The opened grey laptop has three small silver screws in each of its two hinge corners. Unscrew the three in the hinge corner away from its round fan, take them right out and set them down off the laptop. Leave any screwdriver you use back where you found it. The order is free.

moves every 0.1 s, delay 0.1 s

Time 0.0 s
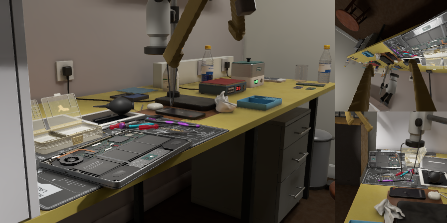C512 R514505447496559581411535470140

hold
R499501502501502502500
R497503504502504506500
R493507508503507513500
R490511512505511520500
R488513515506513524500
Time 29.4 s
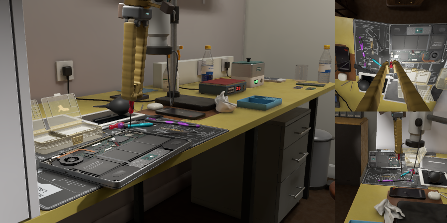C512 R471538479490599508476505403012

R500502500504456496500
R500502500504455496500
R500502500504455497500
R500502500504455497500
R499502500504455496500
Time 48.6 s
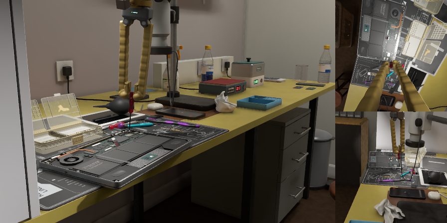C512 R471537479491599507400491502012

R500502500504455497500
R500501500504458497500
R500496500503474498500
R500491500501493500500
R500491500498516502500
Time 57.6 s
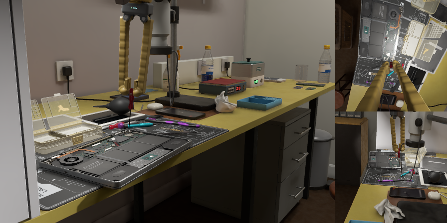C512 R471535479491599507408489538012

R500500500496544503500
R500500500496544503500
R500499499496544503500
R500500499496544503500
R499500500496544503500
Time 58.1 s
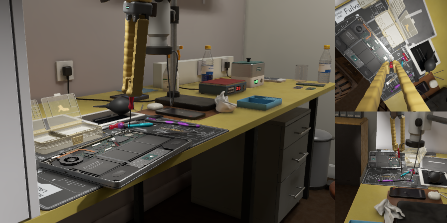C512 R471535479491599507467490594012

R499500500496544503500
R500499500496544503500
R500499500496544504500
R500499500496544504500
R500500500495544503500
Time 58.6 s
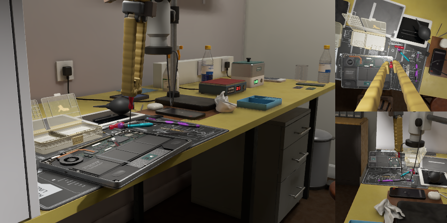C512 R470535479491599508547498588012

R500500501495544503500
R500500501496544503500
R500499500496544503500
R500499500496544503500
R500500500496544503500
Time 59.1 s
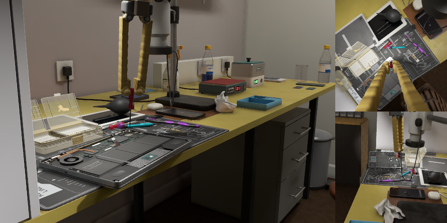C512 R470535479491599507597507524012

R500500500496544503500
R500500500496544504500
R500499500496544504500
R501499500496544503500
R501500501496544503500
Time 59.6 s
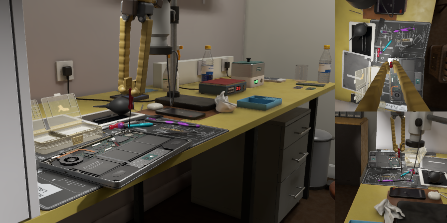C512 R470535479490599507582512445012

R500500500496544503500
R500500500496544503500
R500499500496544503500
R501500500496544503500
R501500500496544503500
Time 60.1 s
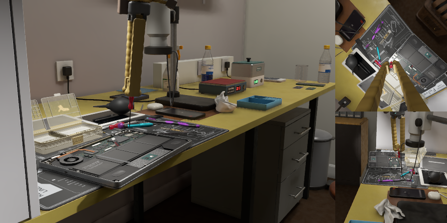C512 R470535479491599507514508401012

R500500500496544503500
R500499500497541503500
R500499500498526502500
hold
hold
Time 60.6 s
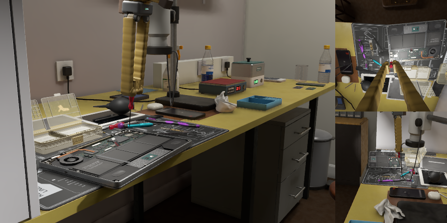C512 R471535479491599507452502412012

hold
R500504500
R501508500
R501508500
R500505500500497500500
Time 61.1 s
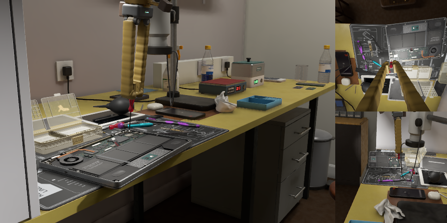C512 R471537480491599507452502412012

R499502500502482499500
R499502500503466497500
R499502500504457497500
R499502500504455497500
R500502500504455497500
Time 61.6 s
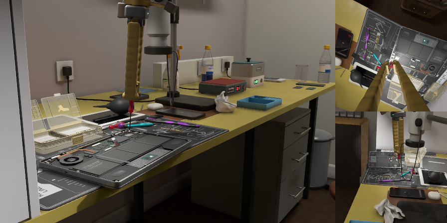C512 R470537480491599507509508401012

R500502500504456497500
R500502499504456497500
R499502499504455497500
R499502499504455497500
R500502500504455497500
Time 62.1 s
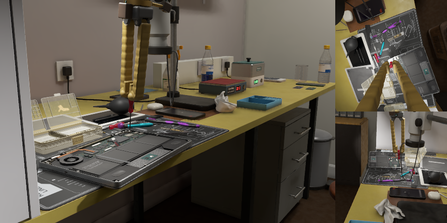C512 R470537479491599507574512434012

R500502500504455497500
R500502500504455496500
R500502500504456496500
R500502499504456497500
R500502499504455497500
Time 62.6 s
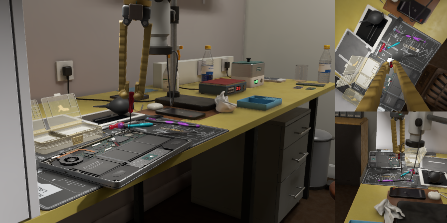C512 R470537479491599507598508519012

R500502499504455497500
R500502500504455497500
R500502500504455497500
R500502500504456496500
R500502500505456497500
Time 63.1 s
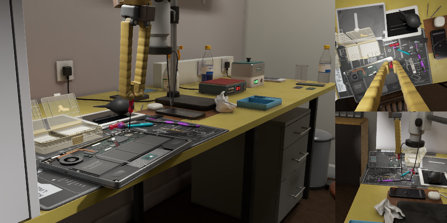C512 R470537479491599507552499585012

R500502499505455497500
R500502499504455497500
R500501500504458497500
R501496500502474498500
R501491500
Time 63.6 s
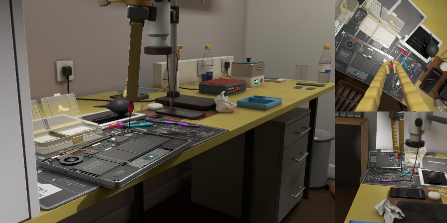C512 R470537479490599507485491598012

R500491500
R500496500500499500500
hold
hold
R502499499499506500500
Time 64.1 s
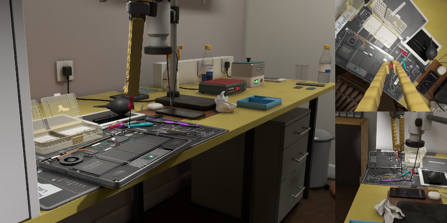C512 R471535479491599507481491598012

R506498499499514500500
R511498499498525500500
R514498498497534500500
R516499497496539500500
R517499497497541500500
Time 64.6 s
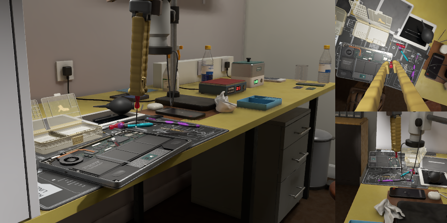C512 R476534478493600507531496595012

R517500498497542500500
R517500499497542500500
R517500499496542500500
R517500499496542500500
R518501499497542500500
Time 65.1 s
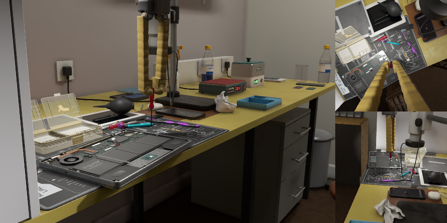C512 R486534477497600504589501545012

R517501499497543500500
R514504499497543500500
R509508500498541499500
R504512501498536499500
R501512501499531499500
